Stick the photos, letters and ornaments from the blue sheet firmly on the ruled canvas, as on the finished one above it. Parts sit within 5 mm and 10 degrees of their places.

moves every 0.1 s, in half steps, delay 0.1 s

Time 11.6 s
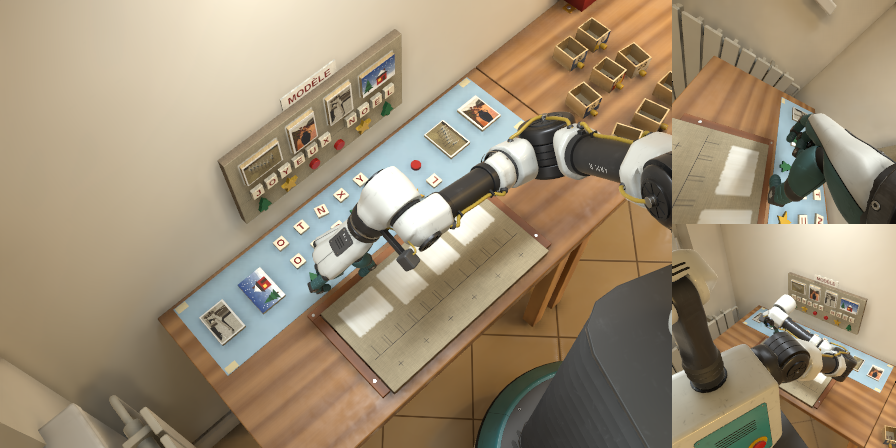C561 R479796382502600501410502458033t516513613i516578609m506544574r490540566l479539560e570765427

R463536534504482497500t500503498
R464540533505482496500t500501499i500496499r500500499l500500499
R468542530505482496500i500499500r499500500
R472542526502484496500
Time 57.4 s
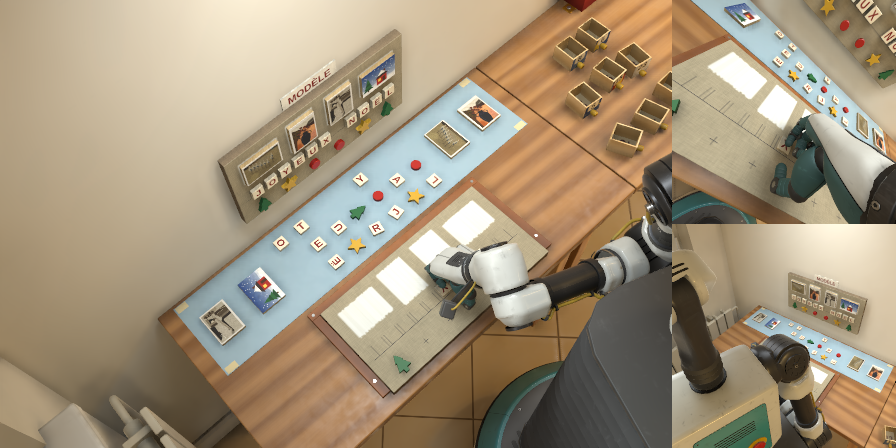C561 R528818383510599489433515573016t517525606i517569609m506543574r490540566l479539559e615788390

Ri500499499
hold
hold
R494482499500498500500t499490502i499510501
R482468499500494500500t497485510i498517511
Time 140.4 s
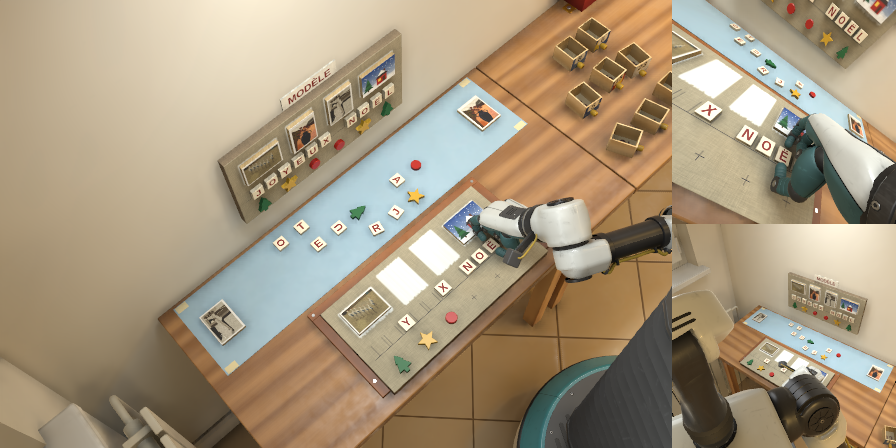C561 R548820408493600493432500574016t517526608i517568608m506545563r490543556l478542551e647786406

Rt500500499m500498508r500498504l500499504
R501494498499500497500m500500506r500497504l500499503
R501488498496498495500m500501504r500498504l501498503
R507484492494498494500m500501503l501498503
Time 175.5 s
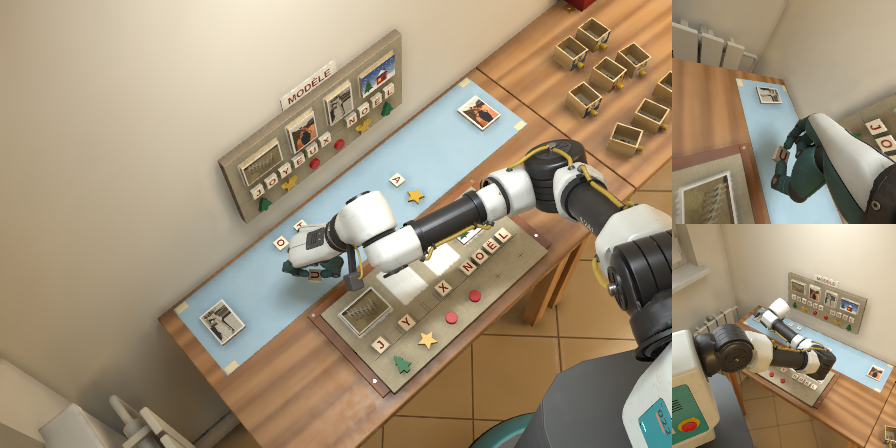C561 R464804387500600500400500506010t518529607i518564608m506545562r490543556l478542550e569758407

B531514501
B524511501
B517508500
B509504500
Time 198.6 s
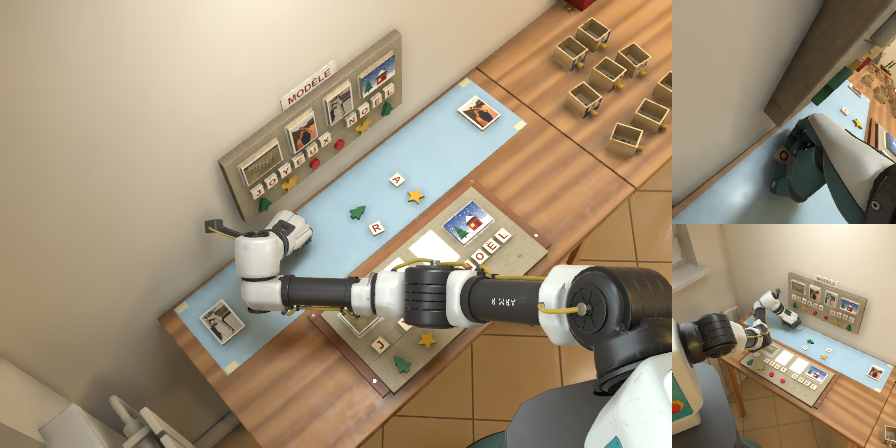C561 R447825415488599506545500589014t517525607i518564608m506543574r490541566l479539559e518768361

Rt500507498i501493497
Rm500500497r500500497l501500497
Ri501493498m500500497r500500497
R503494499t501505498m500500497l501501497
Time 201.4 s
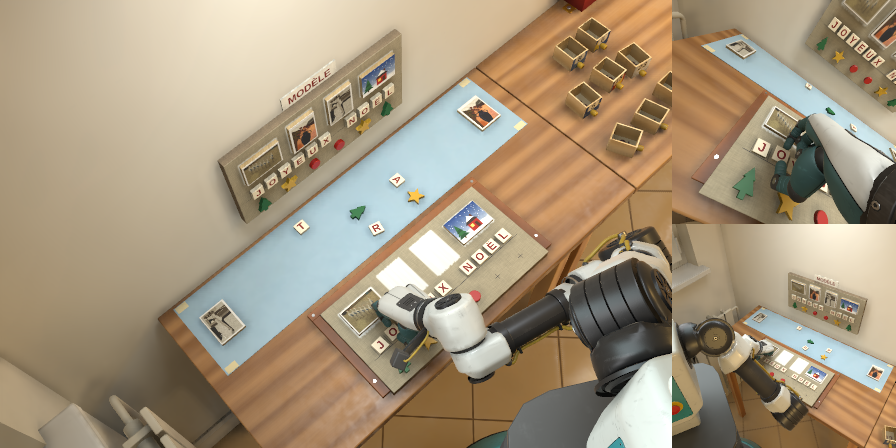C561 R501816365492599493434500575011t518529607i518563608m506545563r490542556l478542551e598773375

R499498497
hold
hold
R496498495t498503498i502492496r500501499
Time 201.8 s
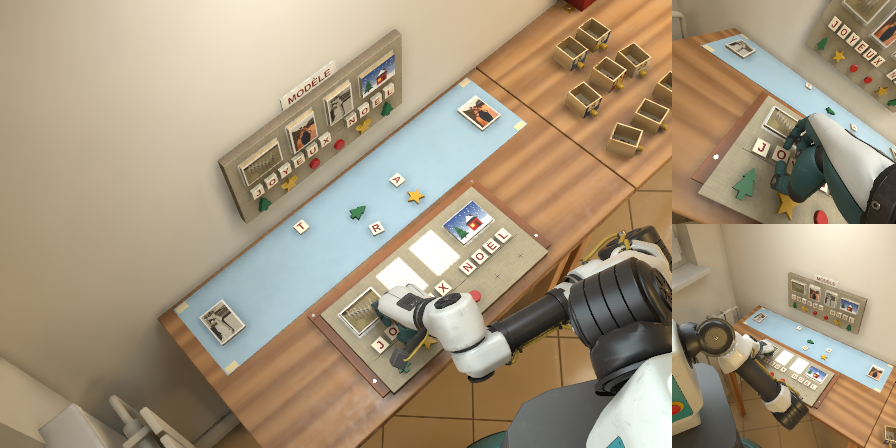C561 R501816365493599493434500575011t518529607i518563608m506545563r490542556l478542551e598773375

R496500495
R496500495
hold
hold
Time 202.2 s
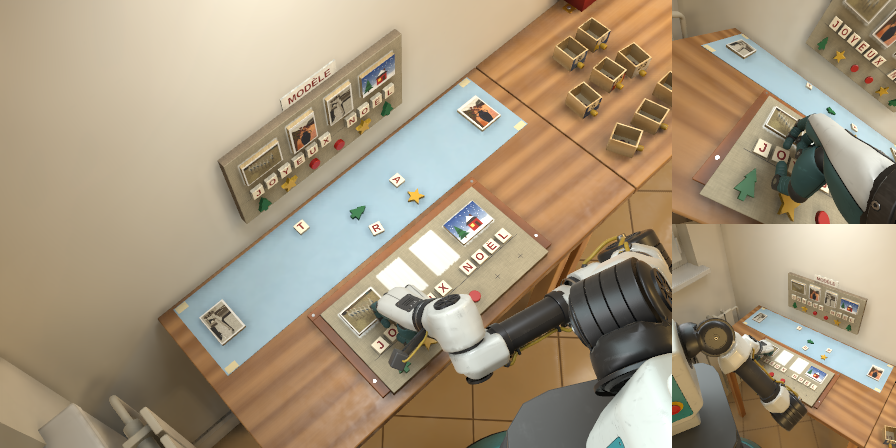C561 R501816365493599493434500575010t517529607i519563608m506545563r490543556l478542551e598774374

hold
R501506503485504519500
R502514505472506535500
R504518505473502529500
R503512499
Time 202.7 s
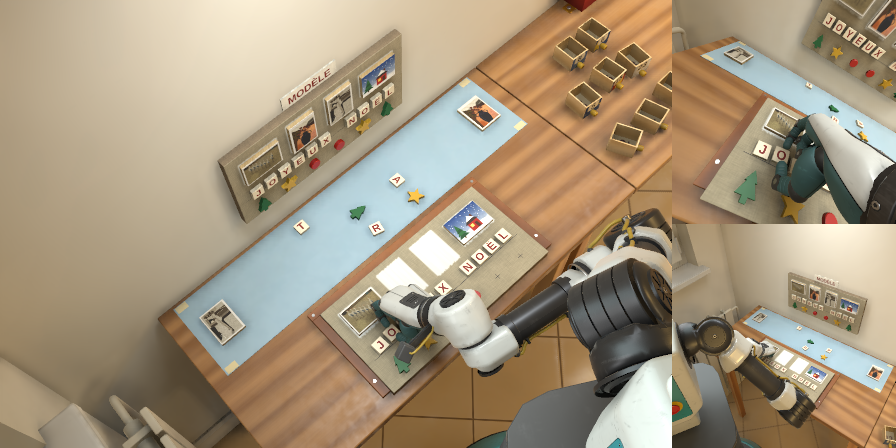C561 R500818366481597485435499576010t517529607i519563608m506545563r490543556l478542551e601765382

R500506496
hold
hold
hold
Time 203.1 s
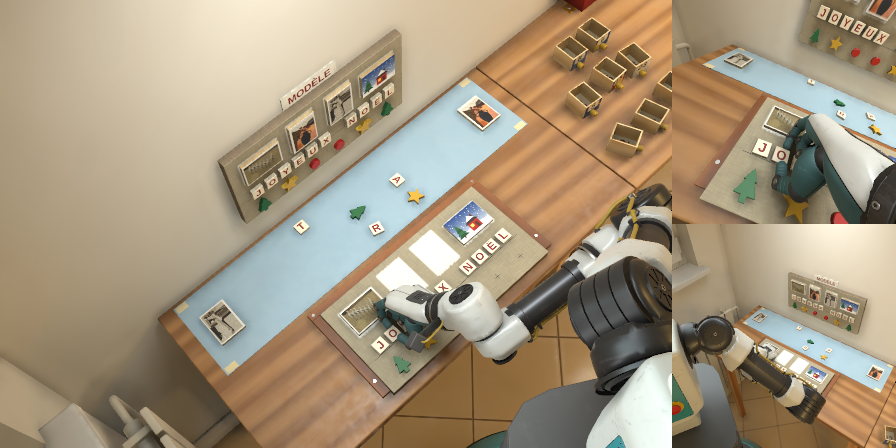C561 R501820366476595479435500576010t517529607i519563608m506545563r490543556l478542551e602761386

R498498499
Rt500502499i500496498
Rt500501500i500499500
Rt500498500i500502500
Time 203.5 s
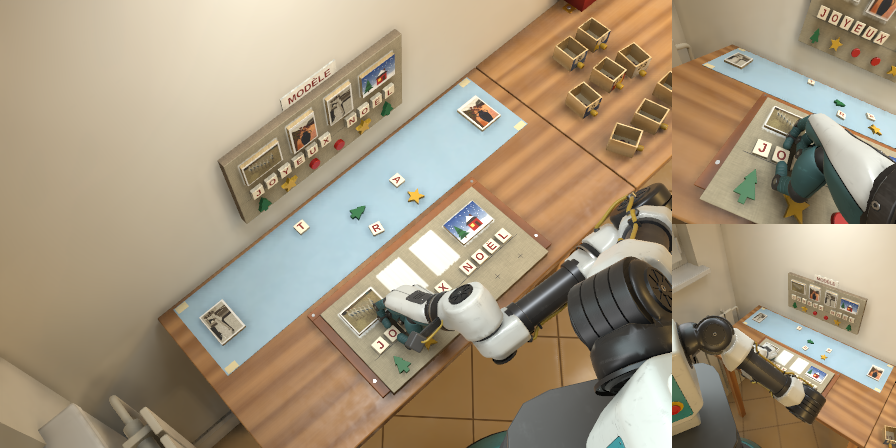C561 R501820366476595479435500576011t517529607i518563608m506545563r490543556l478542551e602761386

Rt500495500i500505500
hold
Rt500498500i499504500m500499505r500498504l500499504
Rt500500499i499502499m500498507r500499504l500499503
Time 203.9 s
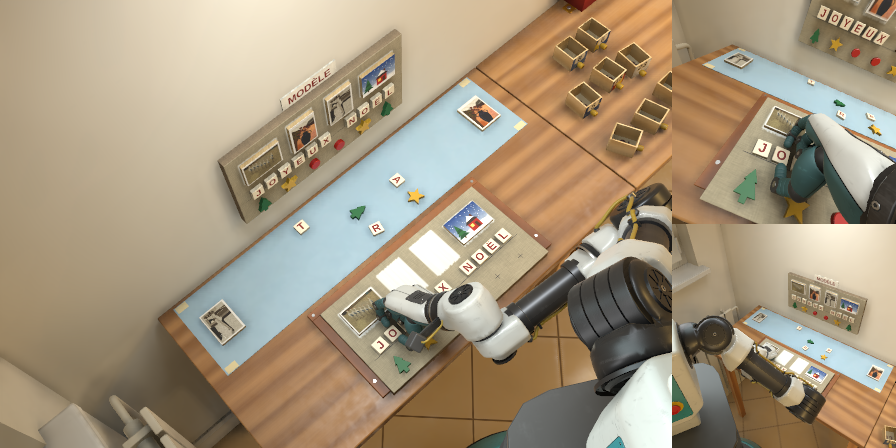C561 R501820366476595479435500576017t517525607i518567608m506545563r490543556l478542551e602761386

Rt500501499m500498507r500498507l501498506
R497494496502500496500m500500506l500500503
R498488495507500488500m500500504r500500504l500500503
R500484491512500479500m500500503r500500502l500500502
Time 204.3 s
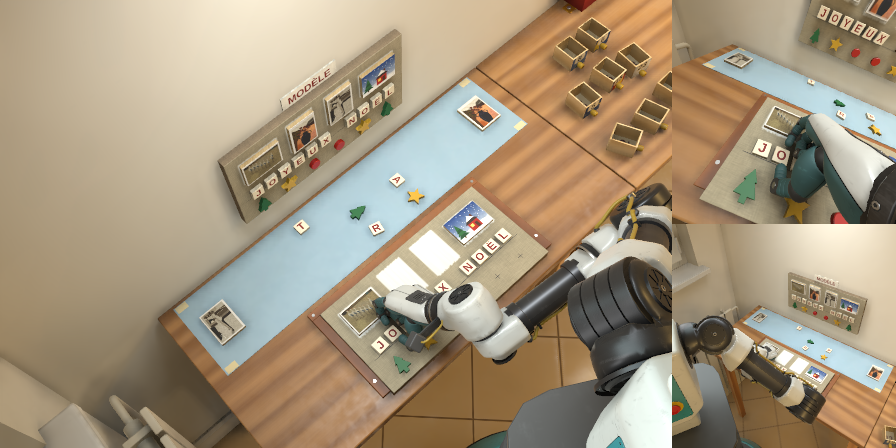C561 R501820366477595480435500576016t517525606i517569608m506543571r490541562l478540556e602761386

R505486482517500468500r500500502
R508492477518498467500
R510496474516498467500r500500502l501500501
R509500480511498476500
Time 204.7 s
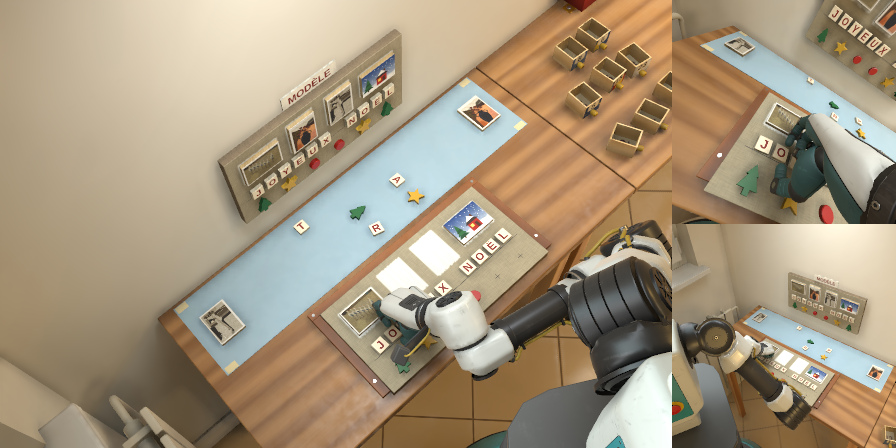C561 R502817364494599489435505576016t517525606i517569607m506543574r490541565l478540558e598774373

R504502489507500488500
R500506496l500499501
R498508499
R498510499
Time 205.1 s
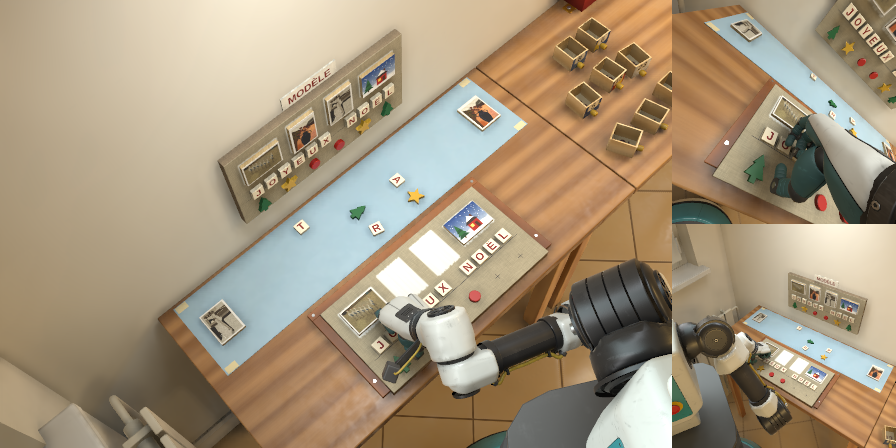C561 R504818361505600494436508576016t517525606i517569607m506543574r490541566l479539559e595781362

R499512497
R499514497
hold
R502508496i499501503
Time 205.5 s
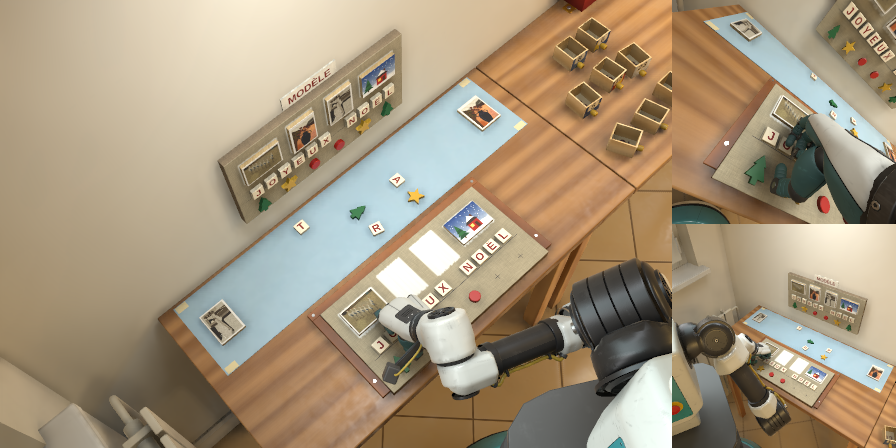C561 R504819362504600495436506576016t517525606i517568605m506543574r490541566l478539560e596781361

R502500496i499501504
R500494496
R499490497i499501503
R501488498
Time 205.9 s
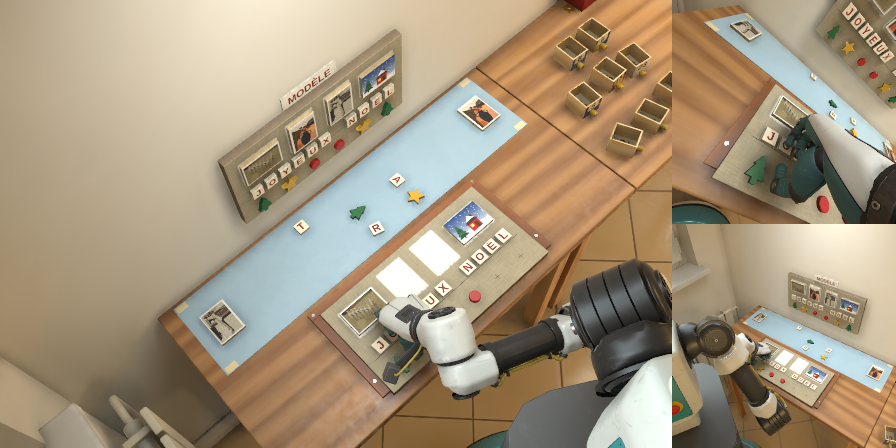C561 R504819362504600495436507576016t517525606i517568608m506543574r490541566l478539560e596781361

hold
Ri500500499
hold
hold
R490482497500498500500t499489502i499511501
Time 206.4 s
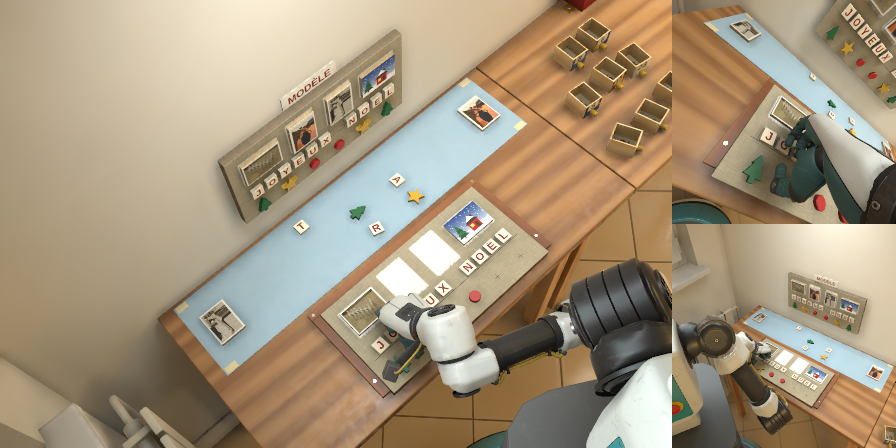C561 R504818362505600494436507576016t517525606i517569609m506543574r490541566l478539560e595781363

R479466500500494500500t497486509i498513507
R454456505500482500500t498487508i499511507
R427460508500470500500i499507506
R402468512502456501500t499497503
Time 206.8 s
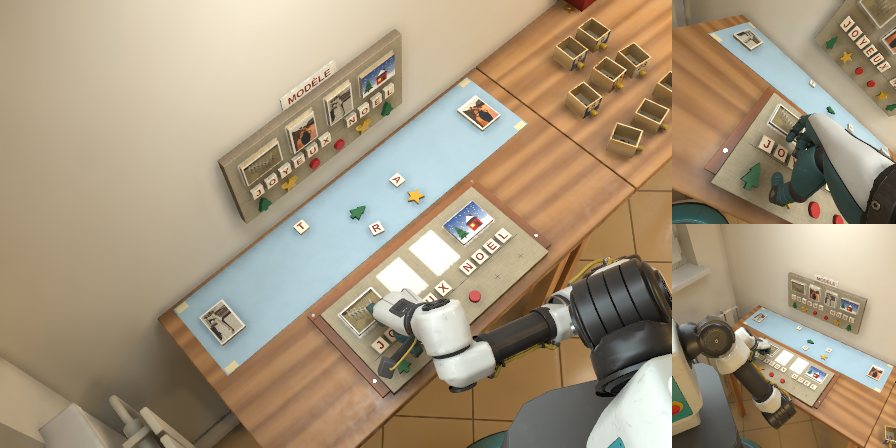C561 R500813362505600494432508573035t515512614i515581615m506543574r490541566l478539560e590780369

R390476513503446504500
R390484513503440504500t500499501
R393490512501438503500
R398494510501436503500
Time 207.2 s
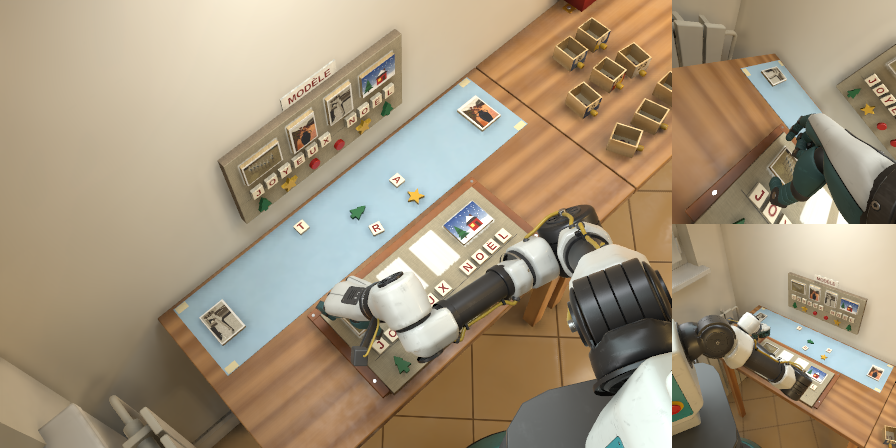C561 R479808366505600498411506545040t514509616i515585617m506543574r490541566l478539560e573770387

R400498511500436504500
R405502512500438504500
R404504513500436504500
R402506512500436504500
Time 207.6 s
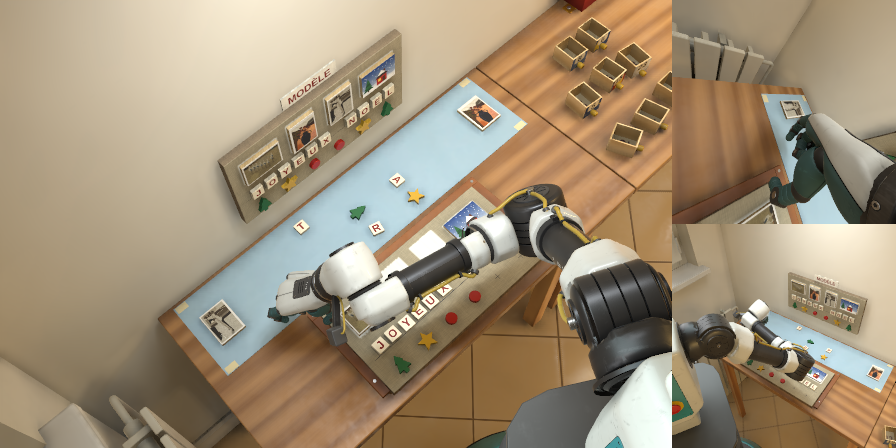C561 R460808369505600500400505503040t515509616i515585617m506543574r490541566l478539560e559765391

R399510513499438506500
R401514510497442505500
R407514511498448504500
R417516509500456504500
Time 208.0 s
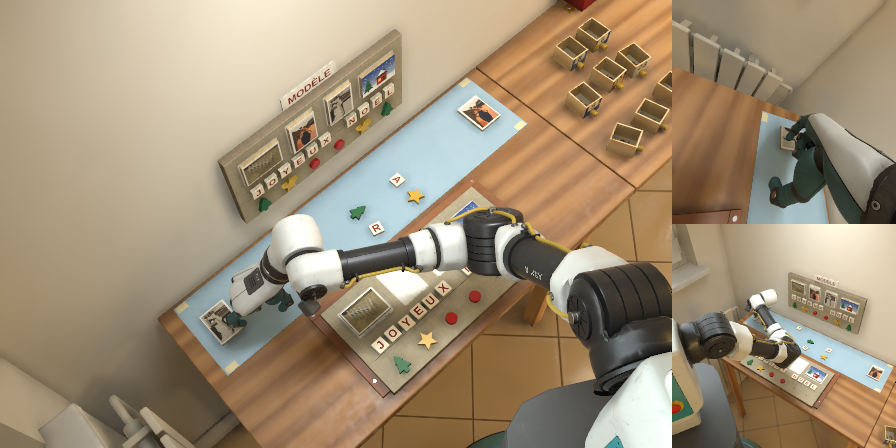C561 R440810372502600501408502461040t515509616i515585617m506543574r490541566l478539560e540768382

R427516508500464504500
R440520506501472503500
R454522505502480501500
R471524502502488501500
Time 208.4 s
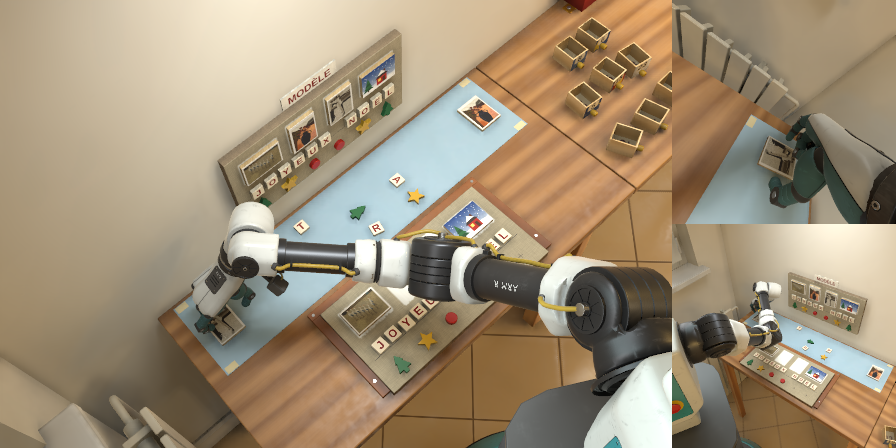C561 R424814374500600500421500439040t515509616i515585617m506543574r490541566l478539560e518763370

R488514500
hold
hold
R504496500
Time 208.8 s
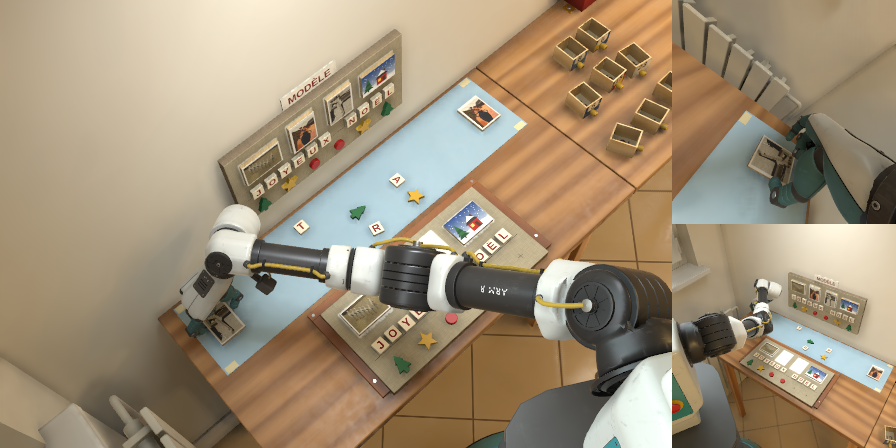C561 R419818374500600500425500434040t515509616i515585617m506543574r490541566l478539560e510757365

hold
hold
R505510498500498500500
R510522499
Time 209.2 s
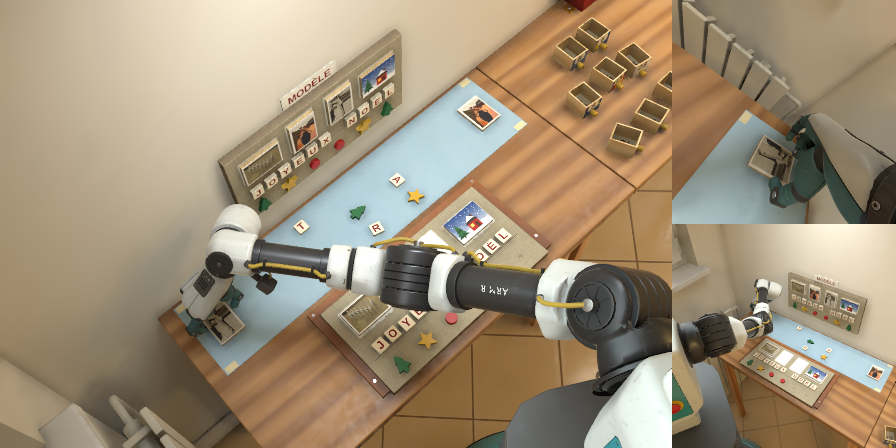C561 R419818374500600500424500434040t515509616i515585617m506543574r490541566l478539560e510757365

R508524498
R505514498
hold
R505498498
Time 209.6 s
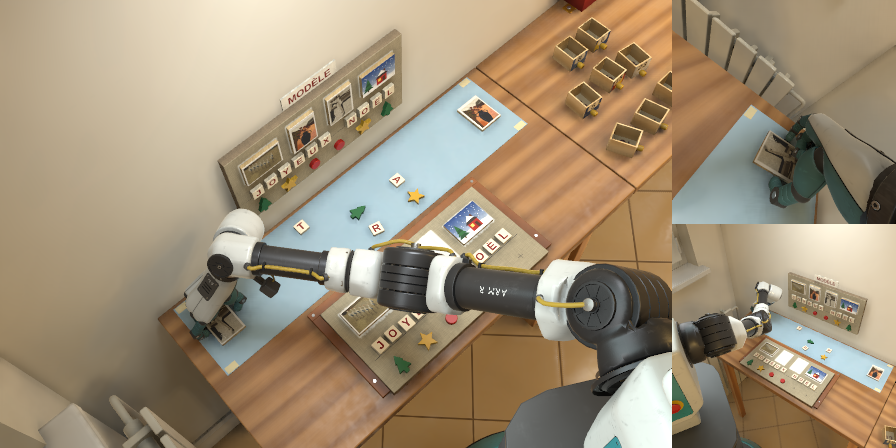C561 R420822375500600500425500434040t515509616i515585617m506543574r490541566l478539560e509757363

hold
Rt501500500
hold
R504502497t501505493i501495493
R504506497
R504510497t501505493i501495493
